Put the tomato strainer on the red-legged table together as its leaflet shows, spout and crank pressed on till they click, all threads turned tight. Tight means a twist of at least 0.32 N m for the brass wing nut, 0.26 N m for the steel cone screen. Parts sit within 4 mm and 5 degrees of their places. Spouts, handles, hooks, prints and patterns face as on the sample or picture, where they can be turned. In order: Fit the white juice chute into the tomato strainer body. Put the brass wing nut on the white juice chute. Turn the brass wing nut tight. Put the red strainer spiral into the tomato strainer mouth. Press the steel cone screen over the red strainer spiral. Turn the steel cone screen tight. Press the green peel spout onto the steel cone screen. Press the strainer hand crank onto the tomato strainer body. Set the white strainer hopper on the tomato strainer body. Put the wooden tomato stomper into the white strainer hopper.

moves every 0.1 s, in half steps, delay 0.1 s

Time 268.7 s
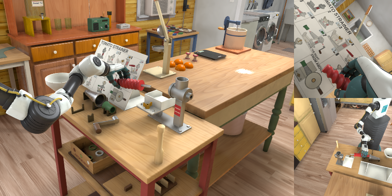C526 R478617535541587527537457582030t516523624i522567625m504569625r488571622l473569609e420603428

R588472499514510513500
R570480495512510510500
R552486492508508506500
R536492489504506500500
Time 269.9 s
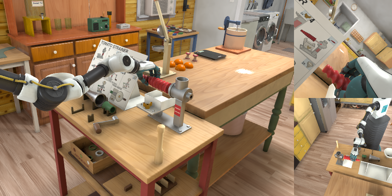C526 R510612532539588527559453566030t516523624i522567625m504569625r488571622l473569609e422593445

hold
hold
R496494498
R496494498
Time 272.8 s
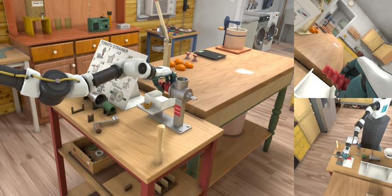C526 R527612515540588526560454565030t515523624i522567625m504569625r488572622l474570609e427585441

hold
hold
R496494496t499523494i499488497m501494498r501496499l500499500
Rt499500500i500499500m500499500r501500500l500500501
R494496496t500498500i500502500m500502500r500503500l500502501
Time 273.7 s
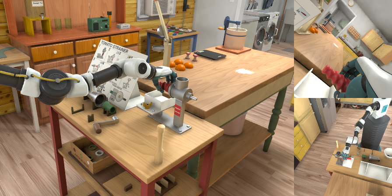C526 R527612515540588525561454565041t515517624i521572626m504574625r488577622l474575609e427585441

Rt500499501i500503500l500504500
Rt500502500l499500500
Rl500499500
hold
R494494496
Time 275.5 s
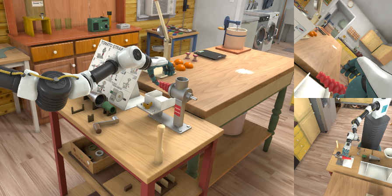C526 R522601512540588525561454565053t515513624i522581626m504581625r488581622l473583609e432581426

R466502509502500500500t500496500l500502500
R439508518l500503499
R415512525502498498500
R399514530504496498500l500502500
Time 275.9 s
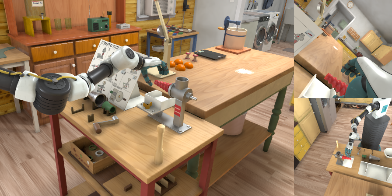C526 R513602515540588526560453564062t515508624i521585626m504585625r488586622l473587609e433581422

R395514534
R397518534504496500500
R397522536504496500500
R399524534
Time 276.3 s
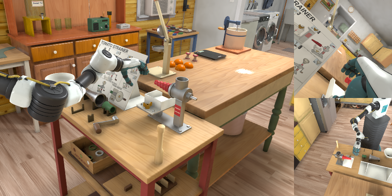C526 R491606523541586530558450564062t515508624i521585626m504585625r488586622l473588609e431584416

R399526534502498500500
R401530534504496498500
R403536532
R403540532502496500500
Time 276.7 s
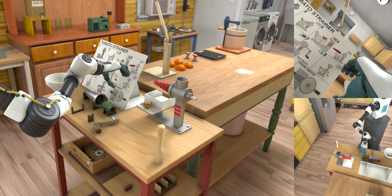C526 R470613530541585532557448564062t515508624i521585626m504585625r488586622l473588609e422601421

R405542532504496500500
R405544532
R407544533502498500500
R411544531502498498500
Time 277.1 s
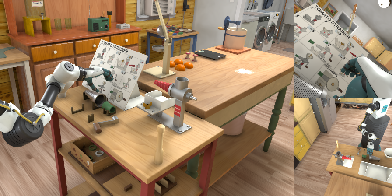C526 R450623537540585535555447564062t515508624i521585626m504585625r488586622l473588609e404618429

R417542529504496498500
R437530522
R459518512
R482506503
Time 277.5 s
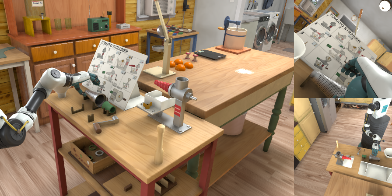C526 R435631543541583537554445564062t515508624i521585626m504585625r488586622l473588609e385627434

R494500500
hold
hold
hold
hold
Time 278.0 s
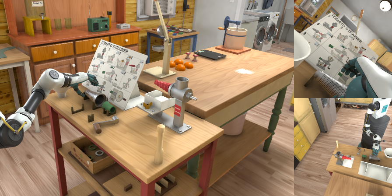C526 R433632543540584537554445564062t515508624i521585626m504585625r488586622l473588609e383628435

R498498500
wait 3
R504508504
R510518508
R512524512
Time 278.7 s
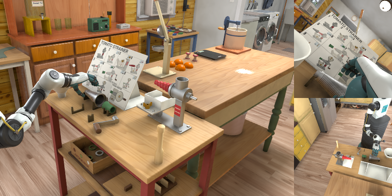C526 R434633544540584537554445564062t515508624i521585626m504585625r488586622l473588609e383628435

R512524512
R512524510
R510522510
R508520508
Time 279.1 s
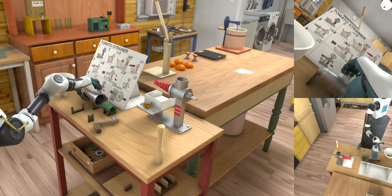C526 R437639546540584537554446564062t515508624i521585626m504585625r488586622l473588609e383627437

R508516506t500506500i500497500m500495500r500495500l500496500
R506510506
R504506504i500496500m500495500l500496500
Rt500504500i500496500m500495500r500495500l499496500
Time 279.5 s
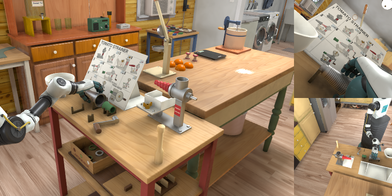C526 R439643548540584537554446564055t515512624i521583626m504582625r488582622l473585610e384627439

Rt500504500i500496500m500495500r500495500
Rt500504500i500495500m500495500r500495500l500496500
Rt500504500i501495500m500495500r499495500l500496500
Rt500504500i501494500m500495500r499494500
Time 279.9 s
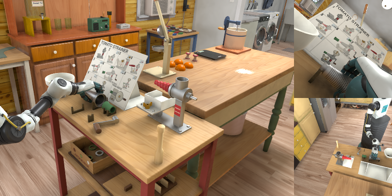C526 R439643549540584537554445564045t515517624i520578626m504576625r488577622l472580610e384627439

Rt500499500i500494500m499500500r500498500l500496500
Ri500494500m500501500r500500499l500496500
Rt500508499i500495499m500497499r500497499l500493500
Rt502526494i499488497m501492498r500496499
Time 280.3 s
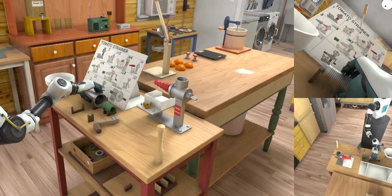C526 R439643549540584537554445564042t515516624i521572626m504574626r487574622l473575610e384627439

R498496498t503541486i499480493m500488496r501495499
R498492498t504544483i499477493m500487496r501494499
R496484498t504544483i499476492m500486496
R496474498t503543483r500494499l501497499
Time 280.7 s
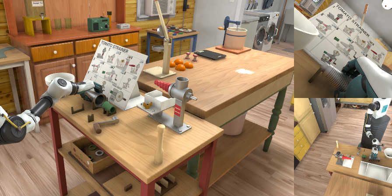C526 R439643549540584537554446565037t516520624i521571625m504572625r488573621l472572610e384627439

R496464498r500493499
R496456498
R498452498
R498458500
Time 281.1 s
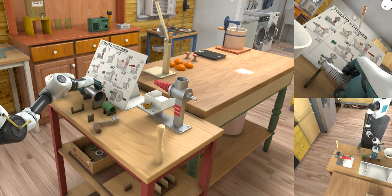C526 R439637549540584537554445564036t517520624i520571625m503571625r487572622l472570609e385626439

R498462500
R498470498
R498480498t500543483r501494499l501498500
hold
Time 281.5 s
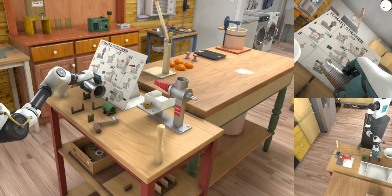C526 R439630549540584537554446564036t518520624i520571625m503571625r487572622l472570609e386625441

hold
R498494498
hold
R496492496t499543483r501493498
R495480482502500502500
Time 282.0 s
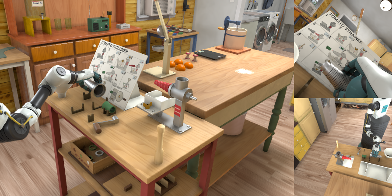C526 R439629549540584537554445564036t518520624i520571625m503571625r487572622l472570609e386625441

R493462466504502504500
R492444450504502504500
R490434440
R490428436
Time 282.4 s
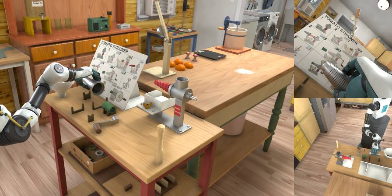C526 R438623542539584539556445563036t517520624i520571625m503571625r487572622l472570609e390625435

R490430438t498543483r501494499
R492440448496498498500
R492452460494498496500
R493472478
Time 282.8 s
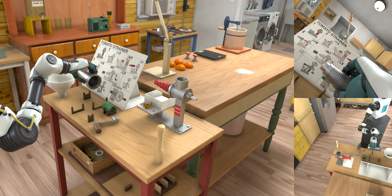C526 R437610530539584538555446563036t516520624i520571625m503572625r487572622l472571609e401621425

hold
R498496500
hold
B501499499
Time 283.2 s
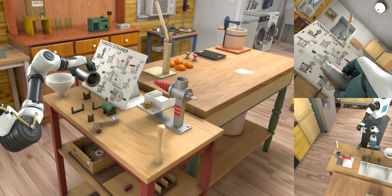C526 R436606527540584537554446564036t516520624i520571625m503572625r487572622l472571609e404619423

B505493495
Rt498543483i501476493 B513482486
B521470477
B528461470
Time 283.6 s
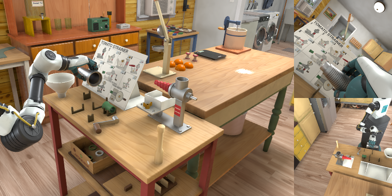C526 R441605525541584537555445563036t516520624i520571625m503572625r487572622l472571609e408618423

B532455466
B533453465
B530457468
B525465472
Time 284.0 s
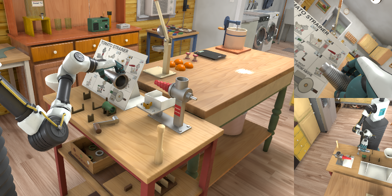C526 R473607524543584532562446558036t515520624i522571625m503572625r488573622l473572609e429618424

B517476481
B508488490
hold
hold
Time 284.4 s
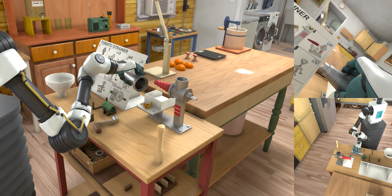C526 R492607520545584529565446554036t515520624i522571625m503572625r488573622l473572609e440619423

hold
hold
hold
hold
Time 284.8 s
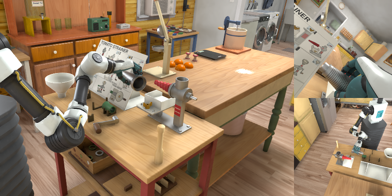C526 R490606519546584530565446554036t515520624i522571625m503572625r488573622l473572609e440619423

hold
hold
R492494506500496500500
R490496512502488500500t500543483i499478493m501486495r500492498l499497500
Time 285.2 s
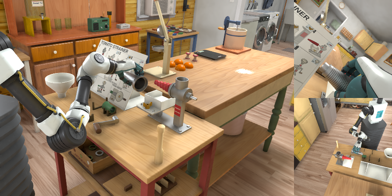C526 R491607519546584529565446554036t515520624i522571625m503572625r488573622l473572609e440619423

R483498523504480500500
R481500531504472500500
R493502538500466500500
R509506538496464502500
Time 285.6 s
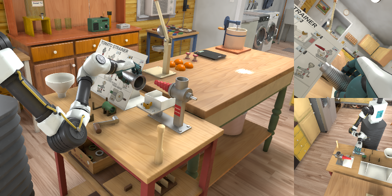C526 R488607524541583537557445561036t515520624i522571625m504572625r487573622l472572609e442617421

R529512537490466502500
R543514534486470503500l501496500
R547510526486478505500
R545506516484486507500
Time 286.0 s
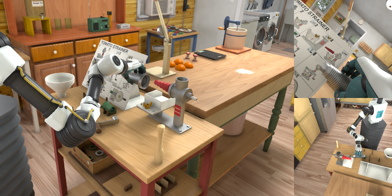C526 R493610532530587540541451577036t515520624i522571625m504572625r487573622l472572609e450610422

R540500506482496507500
R534496497480504509500
R528494493477506513500
R526494491475508515500
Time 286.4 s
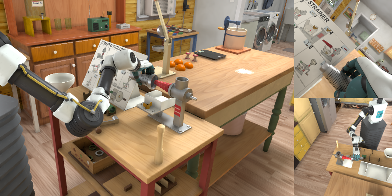C526 R502612534522593529540464584036t515520624i522571625m504572625r487573622l473571609e454606430

R526494491473508517500
R524494491473510519500
R524494493475516519500
R522494493477520519500
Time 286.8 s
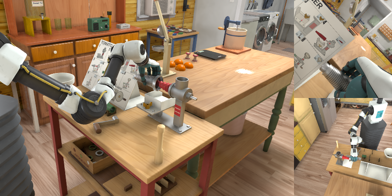C526 R508612531511599510548486586036t515520624i522571625m504572625r487573622l473571609e455602443

R520494495479522517500
R520494493479522515500
R520496489481518515500
R523496483483510515500
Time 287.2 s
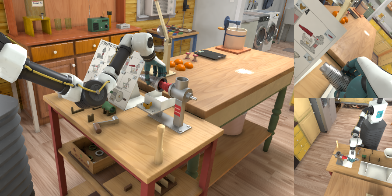C526 R513612530497600493562507578036t515520624i522571625m504572625r487573622l473571609e453596458

R523494477483504515500
R521494475483502515500
R521494477485500515500
R517496481487500514500
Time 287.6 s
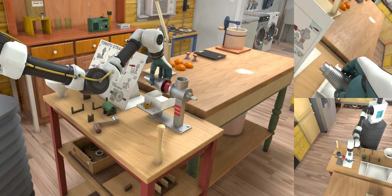C526 R517612525484597481564525573036t515520624i522571625m504572625r487573622l473571609e455587466

R513496484490500510500
R506496488494500506500
hold
hold
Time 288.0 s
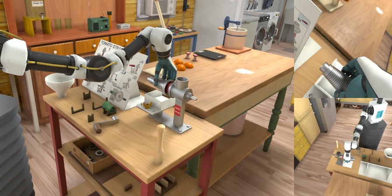C526 R521612522476593474561536571036t515520624i522571625m504572625r487573622l473571609e456578471

R496494498500500498500
hold
hold
R496494496
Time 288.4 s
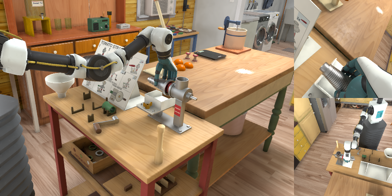C526 R521612522476593474561535571036t515520624i522571625m504572625r487573622l473571609e456578471

R498494494
R502496490
R504496488500498500500
R507494486
R507494484
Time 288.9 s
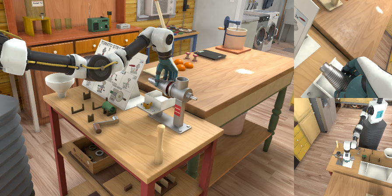C526 R522612520476593474560536571036t515520624i522571625m504572625r487573622l473571609e456577471

R507494484
R507496486
R504494490502500500500t501543483m501486495l500497500
R500496492
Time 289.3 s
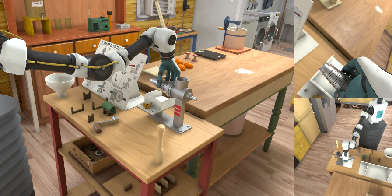C526 R524612518476593473560536571036t515520624i522571625m504572625r487573622l472572609e457576470

hold
hold
R498494492508502490500
R498494490517502481500
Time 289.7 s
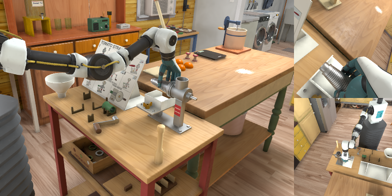C526 R525612518476594474560535572036t516520624i522571625m504572625r487573622l473572610e458576469

R496494490523500473500
R496494490527500469500
R496494490531500467500
R496494488533502465500
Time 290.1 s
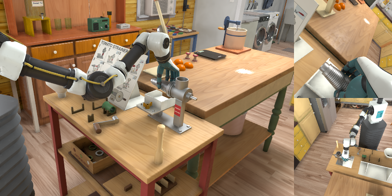C526 R525612518493599489564512576036t516520624i522571625m504572625r487573622l473572610e460591452

R496496488535502461500
R496496488538502459500
R496496490538500459500
R496496490535500461500
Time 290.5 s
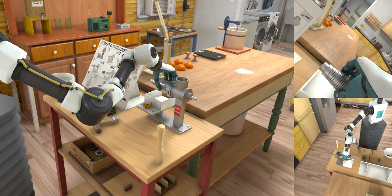C526 R525612518520597515563476574036t516520624i522571625m505572625r487573622l473572610e463594424

R496496492531500465500
R496496492527500471500
R496496492525500473500
R496496494521500477500
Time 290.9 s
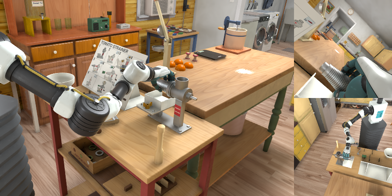C526 R525612518543583536553445565036t517519624i522571625m505571625r487573622l473571610e462592409

R496496494519502479500
R496496494519502481500
R496496494519500481500i498478493l500496499
R496496494519500481500
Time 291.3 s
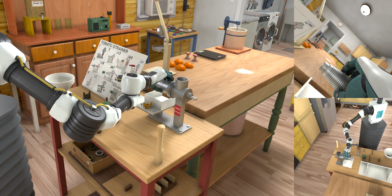C526 R525612518555569547543428555036t517519624i522570625m505571625r487573622l473571610e459595407

R496498494521500479500
R496498494521500479500
R498498494521500477500
R498498494527502473500
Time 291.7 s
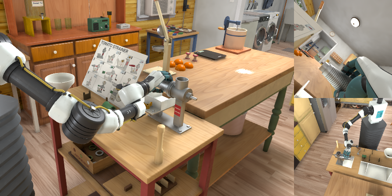C526 R525611518564553556530416545036t516520624i522571625m505571625r487572622l473571609e459595406

R498498494531502469500
R496498494529500469500
R498498494525500473500
R498498494519500481500
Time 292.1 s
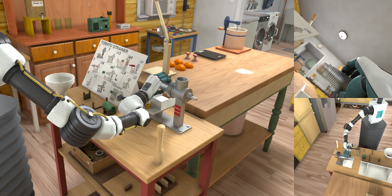C526 R525611518573527563511404527036t517519624i522570625m505571625r487572622l473571609e455602411

R496496496
R498494496504500498500t498544482l501497500
R498494496
hold
